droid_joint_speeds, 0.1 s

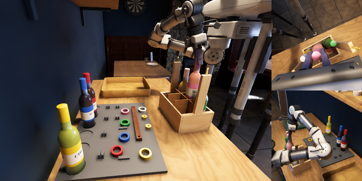R joints 37 99 -56 130 137 -101 -61, 442 161 302, -29 7 -95, 24 97 0, 25. Torso joints 683. Base. Camera 845 729 427, -17 -90 -40, -98 18 2

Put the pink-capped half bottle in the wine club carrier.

[0.07, -0.25, -0.33, 0.28, -0.36, 0.16, -0.03, 1.00, 0.015, 0.000, 0.000, 0.00]
